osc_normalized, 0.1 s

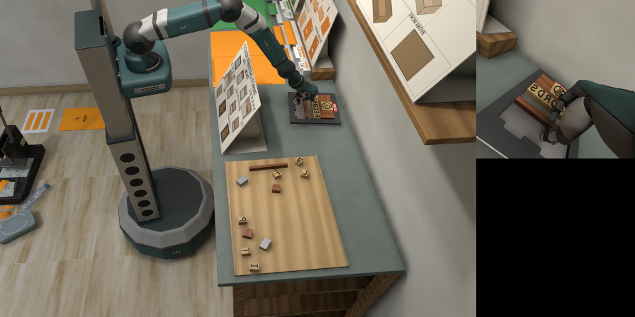R 725 -103 53, 3 9 -100, 95 -31 0, 10, tips 13 12 125, 19 34 109, 5 41 64. Base. Camera 76 -1222 1172, 18 61 -77, 96 -28 0

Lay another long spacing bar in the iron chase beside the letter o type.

[0.000, 0.000, 0.000, 0.000, 0.000, 0.000, 0.81, 0.000, 0.000, 0.000, 0.000, -0.005, -0.012, 0.000, 0.000, 0.000, 0.000, 0.000, 0.000]
